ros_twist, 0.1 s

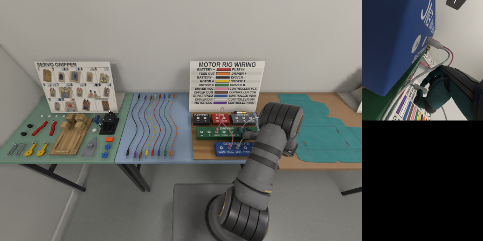R 458 -151 78, 92 18 -35, -16 98 11, 1, tips 15 28 91, 16 45 92, 5 37 53. Base. Head 0 52. Camera 15 158 702, 62 0 -79, 0 -100 0

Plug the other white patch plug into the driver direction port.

twist: {linear: {x: -0.005, y: 0.000, z: 0.095}, angular: {x: 0.00, y: 0.00, z: 0.00}}
gripper: {position: 0.000}
thumb: {thumb_x: 0.000, thumb_y: 0.000, thumb_z: 0.000}
index: {index_x: 0.000, index_y: 0.000, index_z: 0.000}
middle: {middle_x: 0.000, middle_y: 0.000, middle_z: 0.000}
cmd_vel: {linear: {x: 0.000, y: 0.000}, angular: {z: 0.00}}
head: {pan: 0.00, tilt: 0.00}
